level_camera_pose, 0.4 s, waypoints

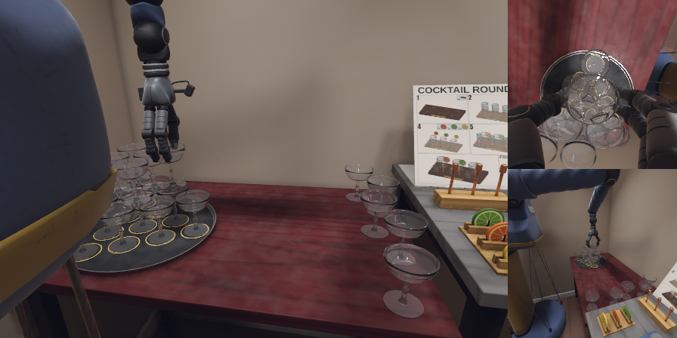R -229 201 743, 1 100 0, -5 0 -100, 80, tips 0 -53 176, 15 49 178, -15 48 178. Camera 446, -1 34 94, 100 3 0
R443550436501600500495500400080t500500500i500500500m500500500

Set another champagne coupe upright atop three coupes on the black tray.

R443551436501600500495500400065t500510499i500492499m500493499
